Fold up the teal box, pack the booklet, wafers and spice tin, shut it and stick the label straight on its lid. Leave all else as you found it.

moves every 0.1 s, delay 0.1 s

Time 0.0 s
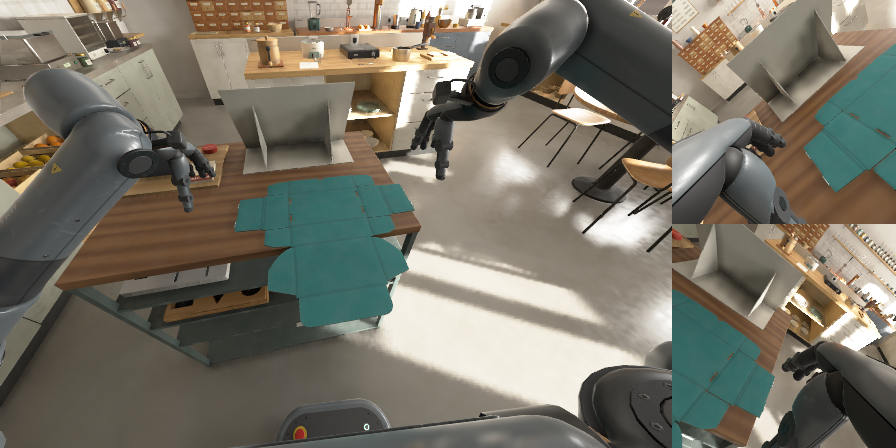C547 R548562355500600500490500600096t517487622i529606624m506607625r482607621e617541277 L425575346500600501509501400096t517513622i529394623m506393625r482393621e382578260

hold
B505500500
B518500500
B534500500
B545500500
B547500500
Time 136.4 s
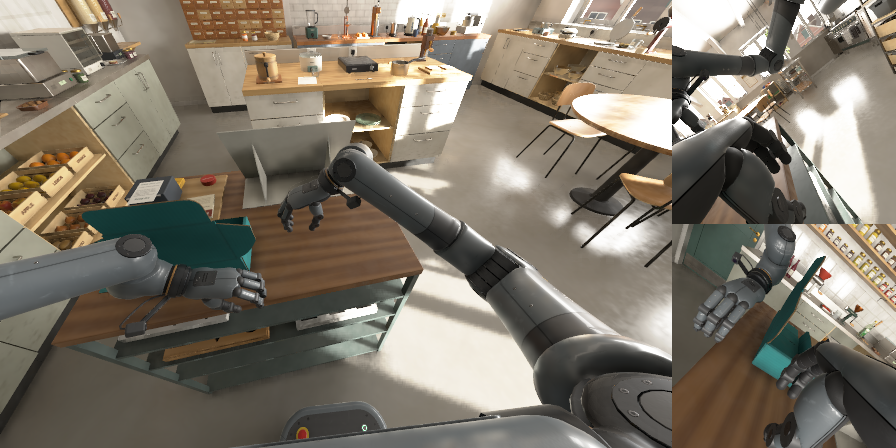C547 R484608347484599500401484496040t516518623i526575625m506574624r485575621e579592298 L449628304534594505407534485044t517484624i526423624m506423624r485423621e373543238

R548499483499504497500
R548498483500504497500
R548498483500505497500
R548499483499505497500
R548499483499504497500
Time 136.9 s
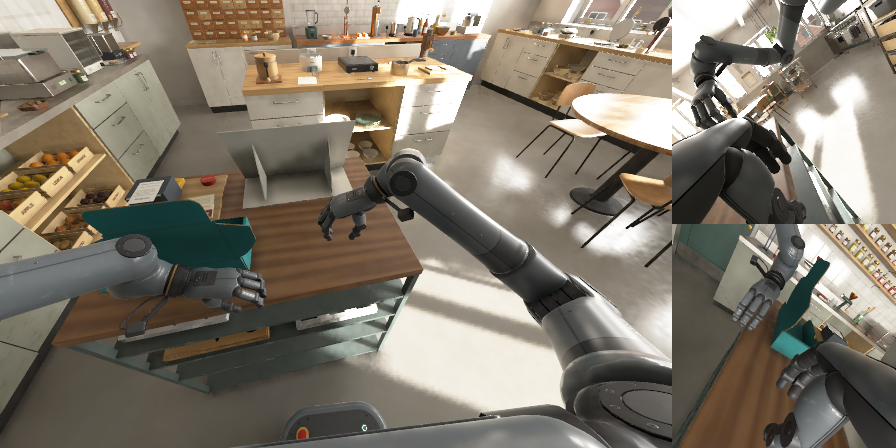C547 R508607339489599501401489503040t516518623i526575625m506574624r485575621e599592284 L449628304534594505407534485044t517484624i526423624m506423624r485423621e373543238

R548498484499504498500
R547498484499505498500
R543498485499504497500
R534499488499503498500
R522499493500502499500
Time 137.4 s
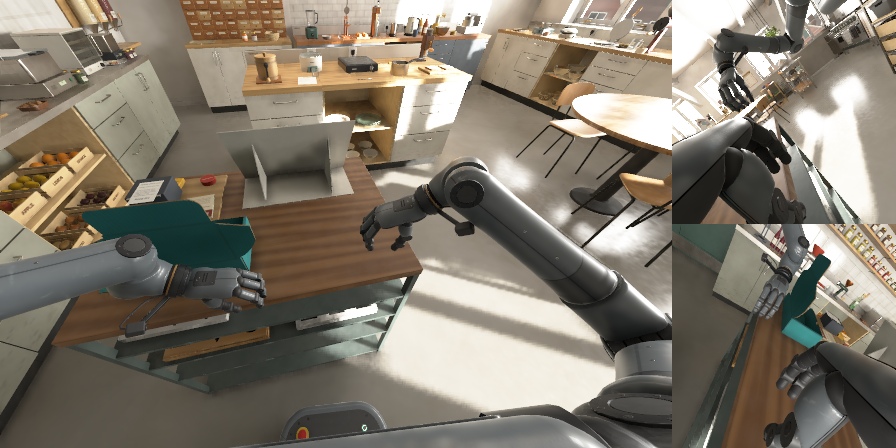C547 R531606331492600501401492511040t516518623i526575625m506574624r485575621e614588267 L449628304534594505407534485044t517484624i526423624m506423624r485423621e372543238

R510500498
hold
hold
hold
hold
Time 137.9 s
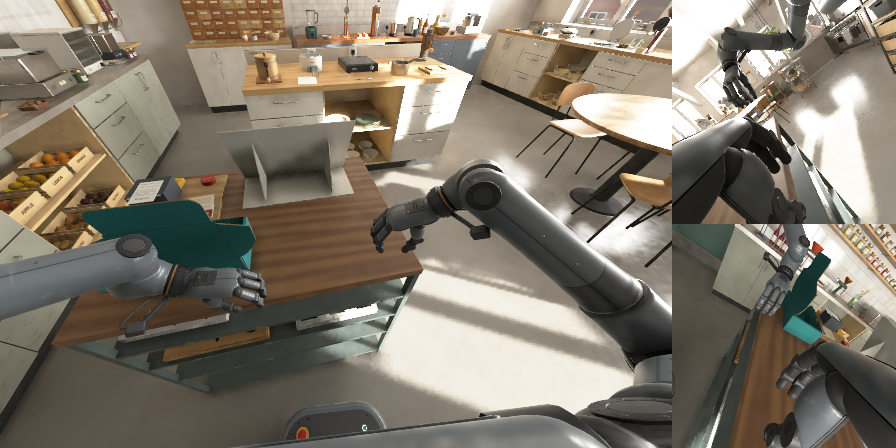C547 R533606330493600501401493512040t516518623i526575625m506574624r485575621e615587264 L449628304534594505407534485044t517484624i526423624m506423624r485423621e373543238

hold
R500499499
hold
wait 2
R500497500 L500498500
R500492500e500493500 L500493500e500491500
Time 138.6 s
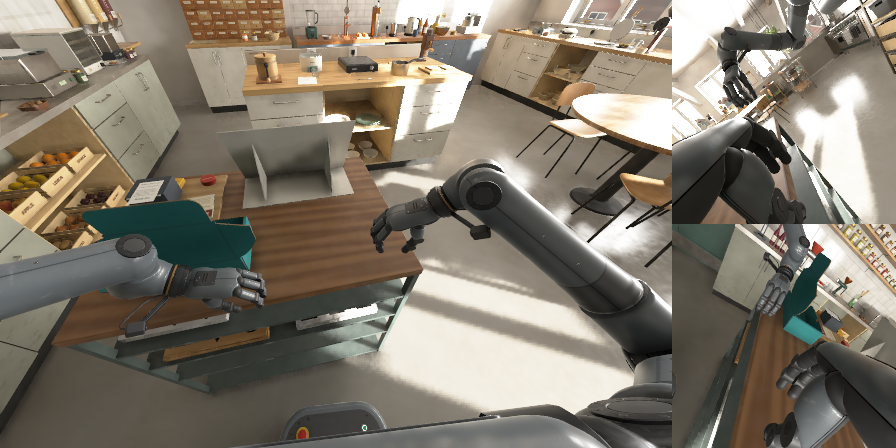C547 R533606330493600501401493512040t516518623i526575625m506574624r485575621e615587264 L449627304534594505407534485044t517484624i526423624m506423624r485423621e373542238

R500487500e500486500 L500487500e500485501
R500482500e500481500 L500481500e500480500
R500477499e500480501 L500477499e500478498
R500475500e500479502 L500475499e500477497
R500478500e500480501 L500478500e500479499
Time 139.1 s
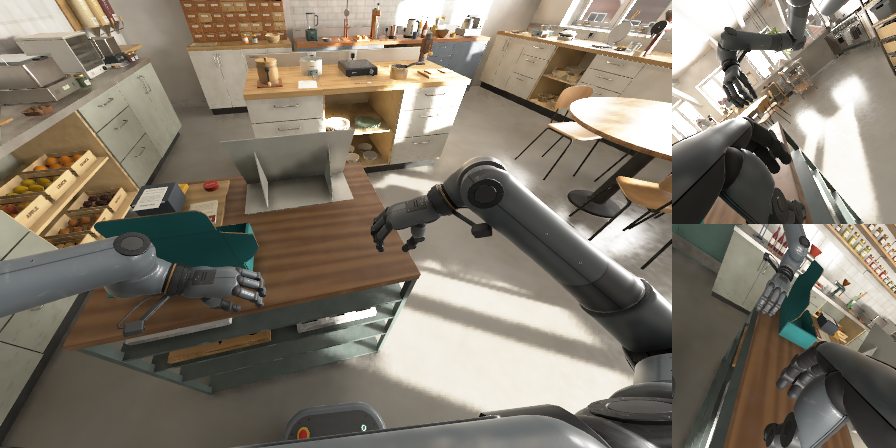C547 R533604330493600501401493511040t516518623i526575625m506574624r485575621e615586265 L449626304534594505407534485044t517484624i526423624m506423624r485423621e373541237

R501480500e500480500 L500480500e500480500
R500481500e500481500 L500481500e500481500
R500482500e500481500 L500482500e500482500
R500481500e499481500 L500481500e500481500
R500479500e499479500 L500479500e500479500
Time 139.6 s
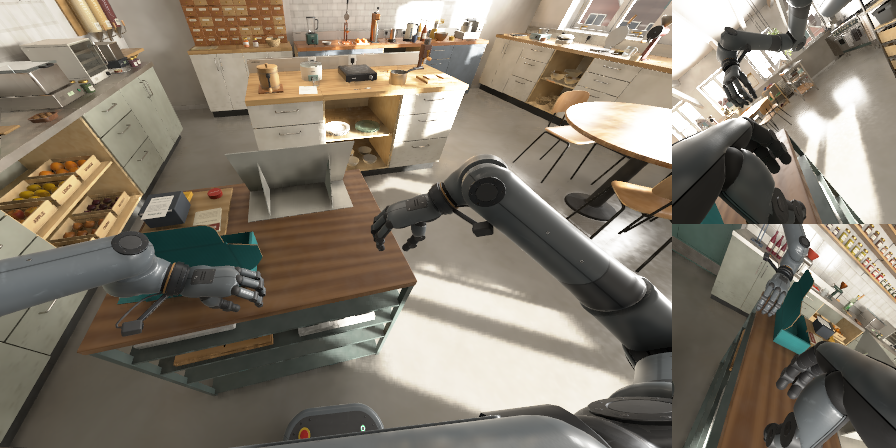C547 R533604330493600501401493511040t516518623i526575625m506574624r485575621e615587265 L449626304534594505407534485044t517484624i526423624m506423624r485423621e373541237

R500479500e500478500 L500479500e500478500
R500480500e500479500 L500480500e500480500
R500480500e500480500 L500480500e500480500
R500480500e500480500 L500480500e500480500
R500480499e500480500 L500480500e500480500
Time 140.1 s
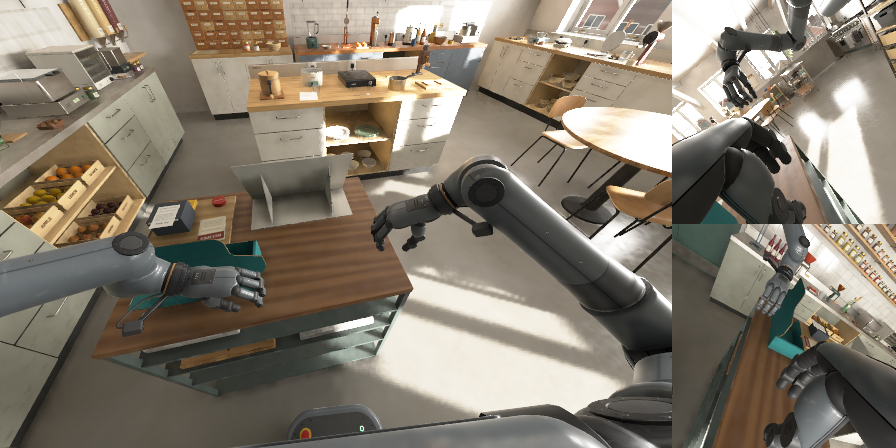C547 R533604330493600501401493512040t516518623i526575625m506574624r485575621e615587265 L449626304534594505407534485044t517484624i526423624m506423624r485423621e373541237

R500480499e500480500 L500480500e500480500
R500480500e500480500 L500480500e500480500
R500480500e499480500 L500481500e500480500
R500481500e499480500 L500481500e500480500
R500483500e500480499 L500483500e500481501
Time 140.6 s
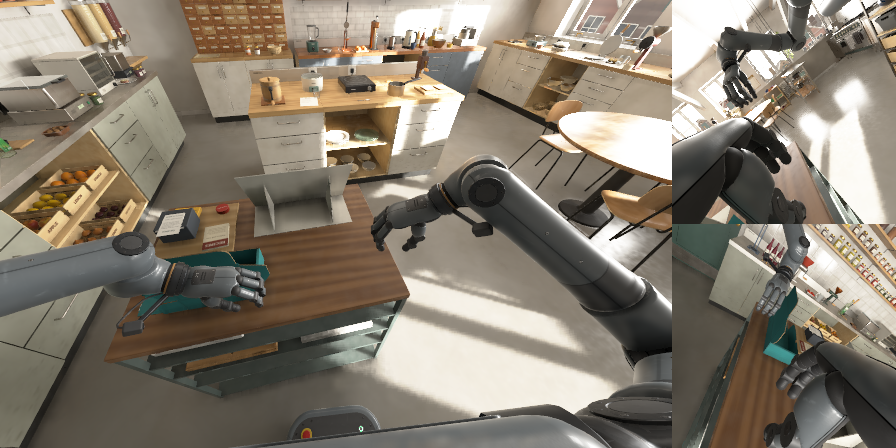C547 R533605330493600501401493512040t516518623i526575625m506574624r485575621e615587265 L449626304534594505407534485044t517484624i526423624m506423624r485423621e373541237

R500488500e500484499 L500488500e500485501
R500494500e500491499 L500494500
Re499498500
hold
hold
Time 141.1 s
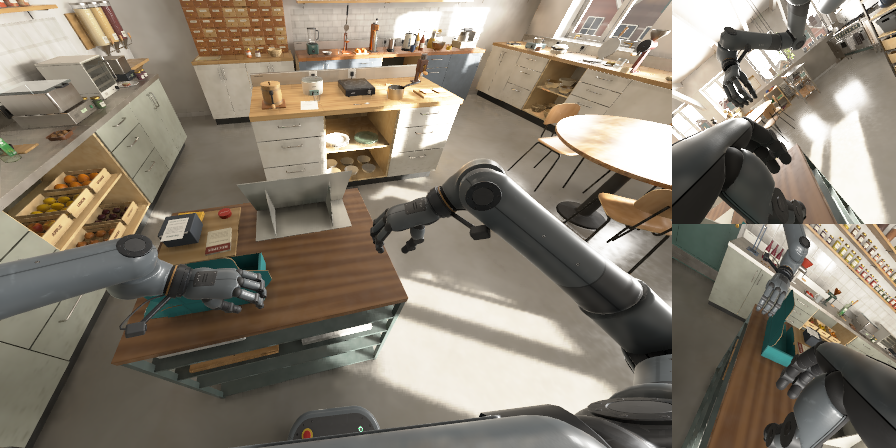C547 R533606330493600501401493512040t516518623i526575625m506574624r485575621e615587264 L449628304534594505407534485044t517484624i526423624m506423624r485423621e373542238

hold
B499500502
B496500511
B492500528
B487499546
L498499497 B482499559
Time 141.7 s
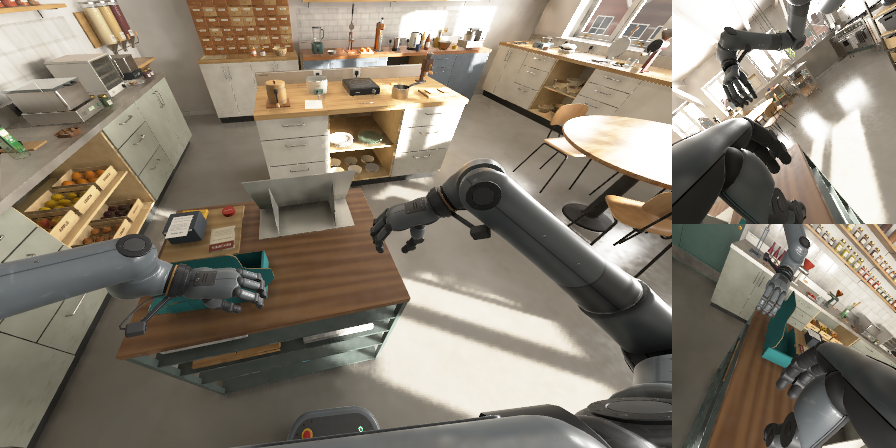C547 R533606330493600501401493512040t516518623i526575625m506574624r485575621e613587265 L449628304534594505407534485044t517484624i526423624m506423624r485423621e372542234

R497498497 B479499566
B478499569
L501499498500499500500 B479499569
B481499562
B484499551
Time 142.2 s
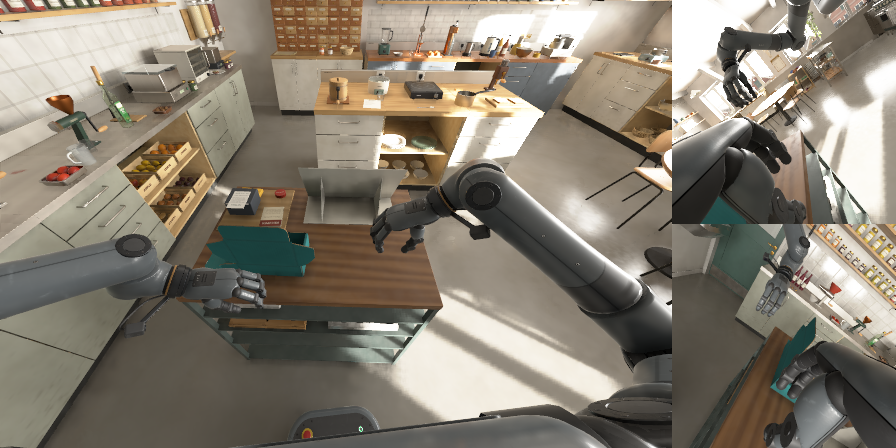C547 R533606330493600501401493512040t516518623i526575625m506574624r485575621e615587265 L449628304534594505407534484044t517484624i526423624m506423624r485423621e373542238

B488499536
L500500502 B494500519
L501500502 B498500506
R503501502 L502500503 B500500504
B500500510
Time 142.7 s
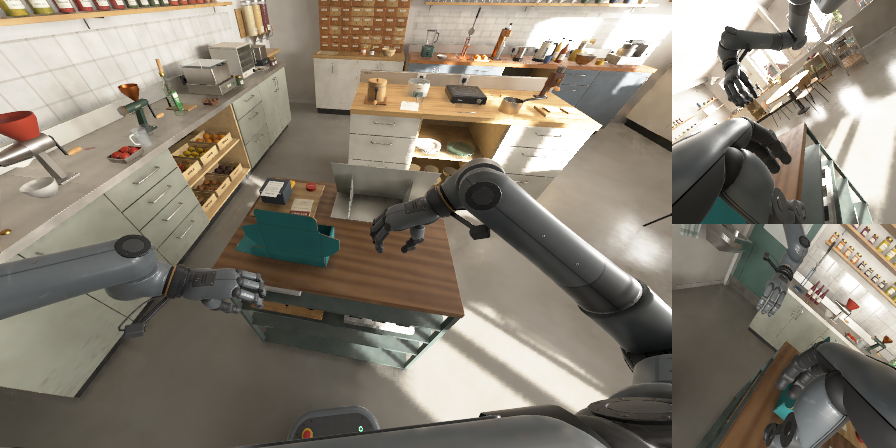C547 R533606330493600501401493512040t516518623i526575625m506574624r485575621e615587264 L449628304534594505407534484044t517484624i526423624m506423624r485423621e373542238

B501500519
B500500526
R497499499 B500500532
B500500537
B500500542
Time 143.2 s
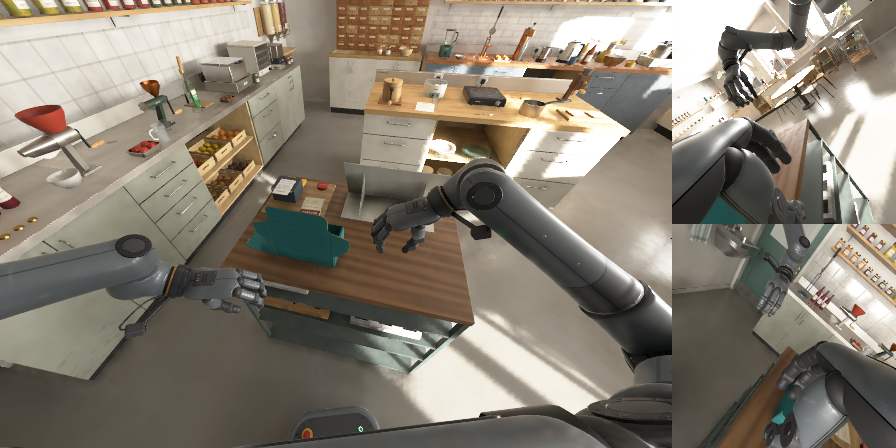C547 R533606330493600501401493512040t516518623i526575625m506574624r485575621e614587266 L449628304534594505407534484044t517484624i526423624m506423624r485423621e373542236

L500500500 B500500547
R500500500 B500500552
B500500557
B500500562
B500500566
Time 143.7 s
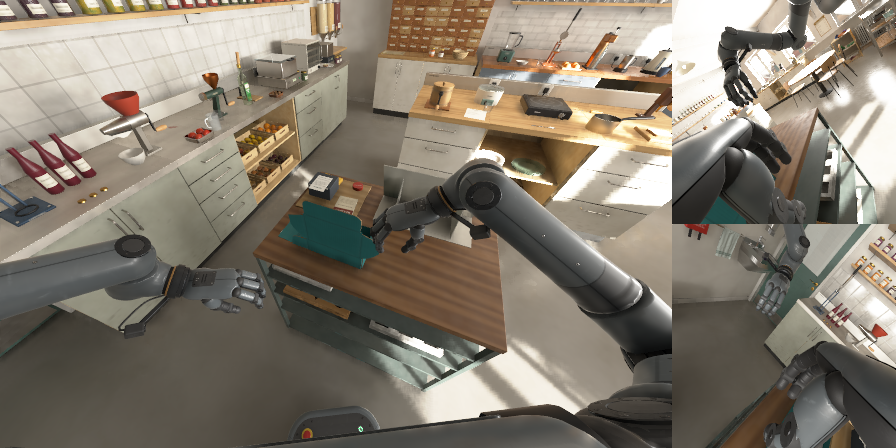C547 R533606330493600501401493512040t516518623i526575625m506574624r485575621e614587267 L449628304534594505407534484044t517484624i526423624m506423624r485423621e372542235

B500500570
L500500500 B500500573
B500500577
R499500500 B500500580
B500500583
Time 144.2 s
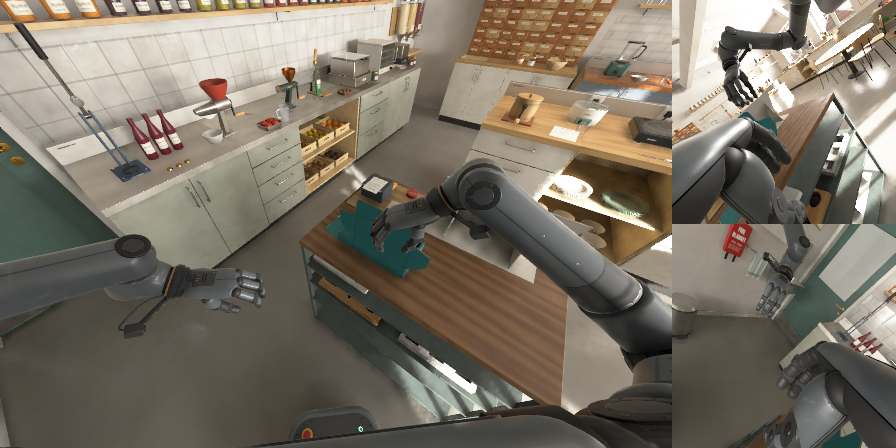C547 R533606330493600501401493512040t516518623i526575625m506574624r485575621e613587268 L449628304534594505407534484044t517484624i526423624m506423624r485423621e372542234

B500500585
B500500586
R500499499 B500500587
B500500587
B500500588
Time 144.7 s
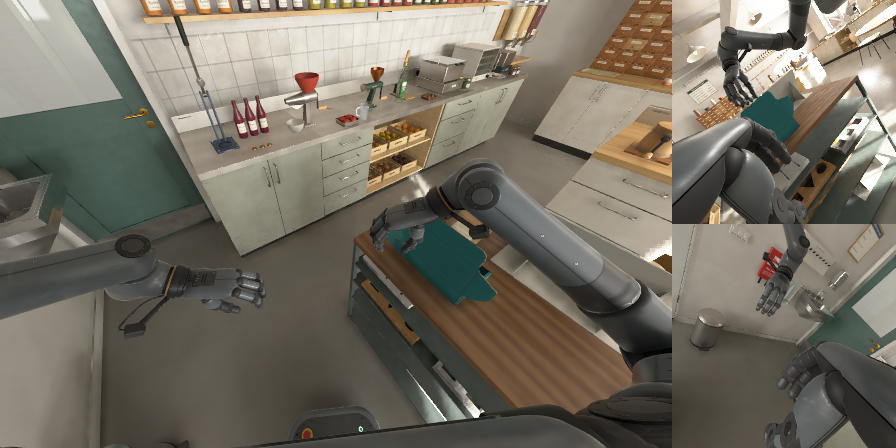C547 R533606330493600501401493512040t516518623i526575625m506574624r485575621e615587265 L449628304534594505407534484044t517484624i526423624m506423624r485423621e373542238

B500500588
B500500587
B500500586
B500500584
B500500582
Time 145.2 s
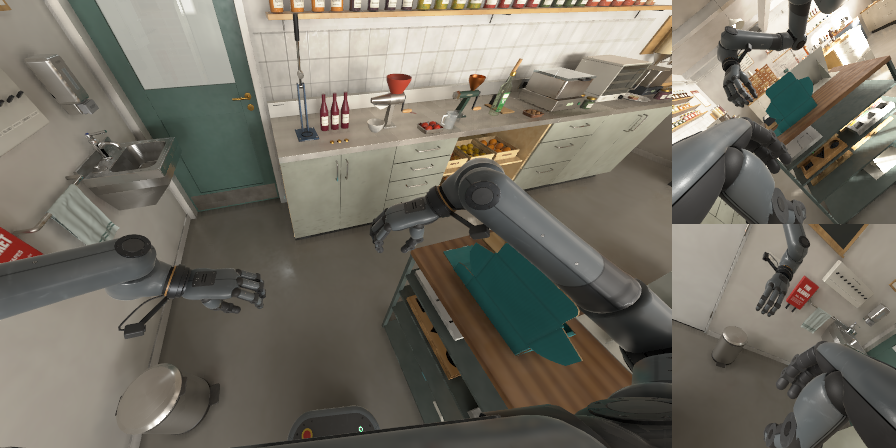C547 R533606330493600501401493512040t516518623i526575625m506574624r485575621e613587268 L449628304534594505407534484044t517484624i526423624m506423624r485423621e372542234

B500500579
B500500577
B500500574
B500500570
B500500565
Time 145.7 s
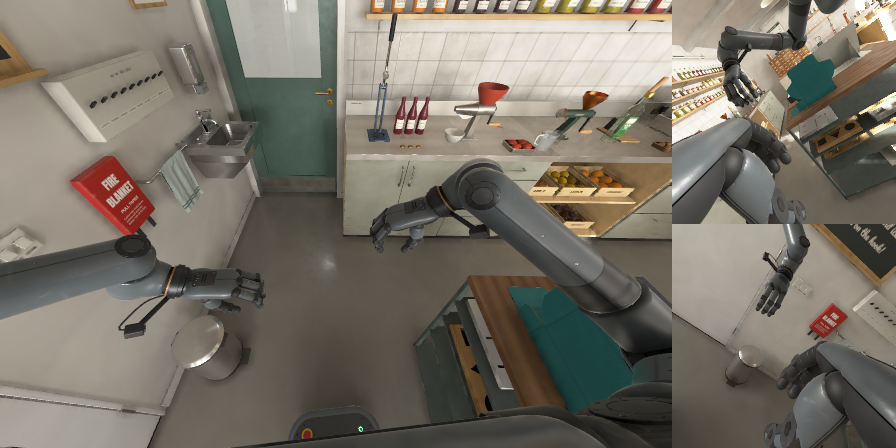C547 R533606330493600501401493512040t516518623i526575625m506574624r485575621e614587267 L449628304534594505407534484044t517484624i526423624m506423624r485423621e372542234

B500500560
B500500556
R501500500 B500500551
B500500546
B500500540
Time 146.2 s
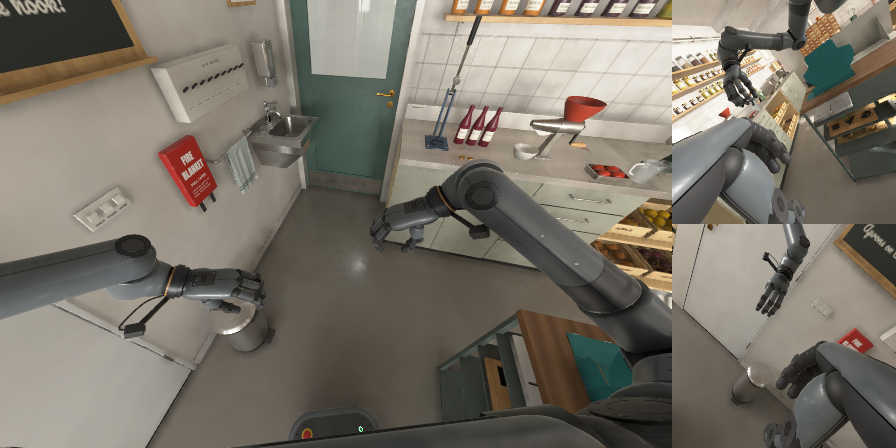C547 R533606330493600501401493512040t516518623i526575625m506574624r485575621e614587266 L449628304534594505407534484044t517484624i526423624m506423624r485423621e372542236

R501500499 B500500535
L501500500 B500500529
B500500523
R501500500 B500500516
B500500510
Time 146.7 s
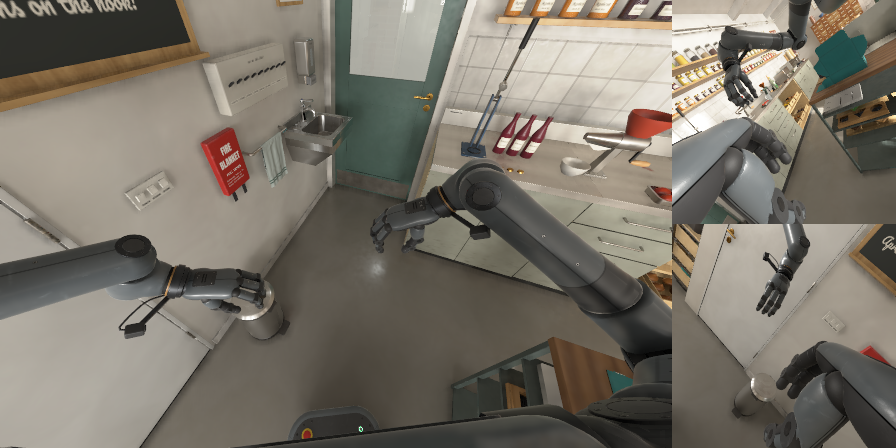C547 R533606330493600501401493512040t516518623i526575625m506574624r485575621e615587264 L449628304534594505407534484044t517484624i526423624m506423624r485423621e373542238

R501500500 L501500501 B500500505
hold
hold
hold
B501500499
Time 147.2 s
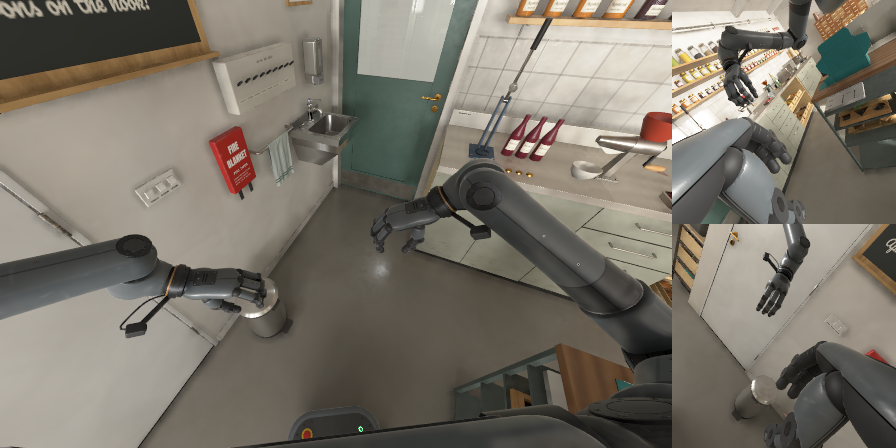C547 R533606330493600501401493512040t516518623i526575625m506574624r485575621e615587264 L449628304534594505407534484044t517484624i526423624m506423624r485423621e373542238

B504500496
B510500491
B516500485
B521500480
B527499476
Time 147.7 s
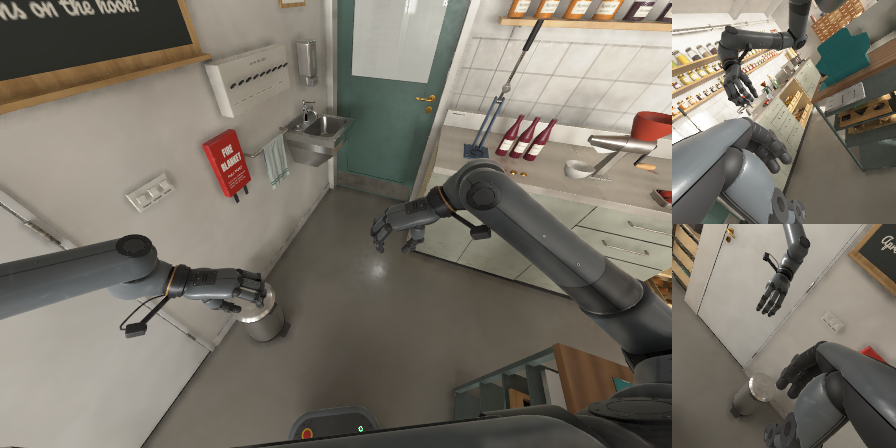C547 R533606330493600501401493512040t516518623i526575625m506574624r485575621e615587265 L449628304534594505407534484044t517484624i526423624m506423624r485423621e373542239

R501501502 B532499471
L501500501 B537499468
B541499465
B546498460
B551498455
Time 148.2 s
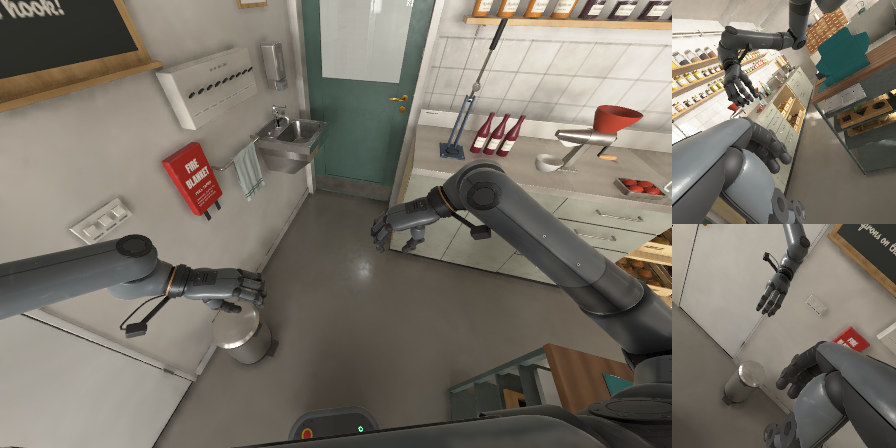C547 R534606330493600501401493512040t516518623i526575625m506574624r485575621e615587264 L449628304534594505407534484044t517484624i526423624m506423624r485423621e373542234

B555498453
B558497451
B561497446
R502500500 L501500501 B565496444
B568496443
